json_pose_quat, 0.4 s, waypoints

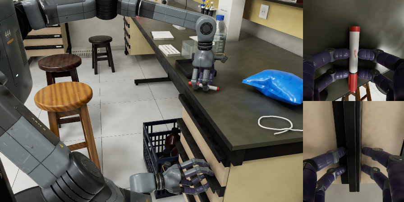R 736 -115 112, 100 0 0, 0 0 100, 32, tips 22 -25 176, 22 26 176, -22 26 176, -22 -27 176. L 796 147 361, 5 -4 -100, -60 -80 0, 13, tips 22 16 157, 22 -16 157, -22 -17 156, -22 17 156. Camera 377 -772 830, 18 86 -48, 98 -20 1
{"right": {"position": [0.736, -0.115, 0.112], "rotation": [0.499, 0.502, 0.501, 0.498], "gripper": 0.032, "thumb": [0.022, -0.025, 0.176], "index": [0.022, 0.026, 0.176], "middle": [-0.022, 0.026, 0.176], "ring": [-0.022, -0.027, 0.176]}, "left": {"position": [0.796, 0.147, 0.361], "rotation": [0.011, 0.947, -0.318, 0.030], "gripper": 0.013, "thumb": [0.022, 0.016, 0.157], "index": [0.022, -0.016, 0.157], "middle": [-0.022, -0.017, 0.156], "ring": [-0.022, 0.017, 0.156]}}

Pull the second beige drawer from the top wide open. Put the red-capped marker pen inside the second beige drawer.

{"right": {"position": [0.737, -0.114, 0.113], "rotation": [0.497, 0.503, 0.503, 0.497], "gripper": 0.016, "thumb": [0.022, -0.017, 0.176], "index": [0.022, 0.018, 0.176], "middle": [-0.022, 0.018, 0.176], "ring": [-0.022, -0.020, 0.176]}, "left": {"position": [0.796, 0.148, 0.357], "rotation": [0.011, 0.949, -0.314, 0.031], "gripper": 0.000, "thumb": [0.022, 0.004, 0.146], "index": [0.022, 0.009, 0.140], "middle": [-0.022, 0.007, 0.140], "ring": [-0.022, -0.008, 0.140]}}
